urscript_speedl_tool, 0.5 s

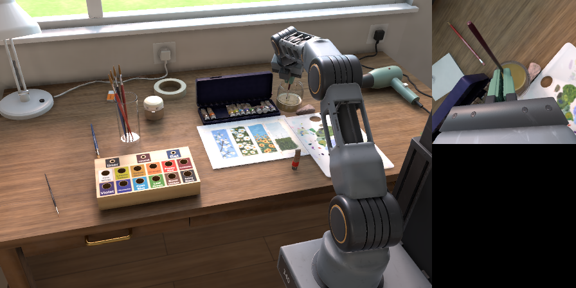R 261 687 1266, 23 85 47, 90 -1 -44, 4. Base. Camera 794, 2 61 79, 100 -3 0

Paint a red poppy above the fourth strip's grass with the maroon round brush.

speedl(in_tool([0.000, 0.002, 0.000, 0.00, 0.00, 0.00]), a=5)
rq_move(255)
set_base([0.000, 0.000, 0.000])
